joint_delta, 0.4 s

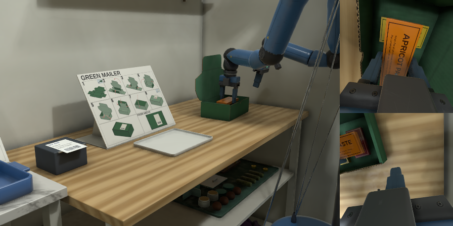R joints -3 -11 119 -1 -93 3, 416 -201 962, 26 0 -97, 0 -100 0, 0. L joints -32 20 71 -2 -89 127, 494 -40 899, 5 0 -100, 100 8 5, 56. Torso joints 816. Base. Camera -332 1520 1255, 59 -77 -24, -79 -61 0

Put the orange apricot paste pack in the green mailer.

R501500500500500500500 L508534368518575495512 B500500500
